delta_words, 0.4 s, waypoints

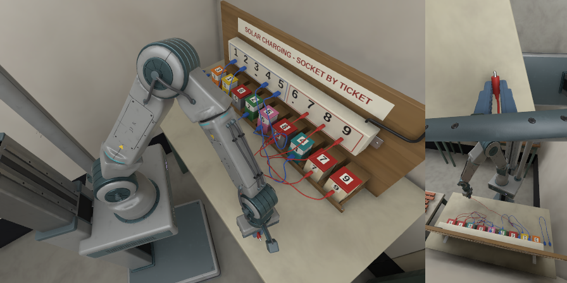R 63 733 181, 3 100 -8, -93 0 -36, 11. Base. Camera 784, -8 80 59, 99 10 0

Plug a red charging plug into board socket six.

R right 12 near 44 cw 2 close 11 B500500500
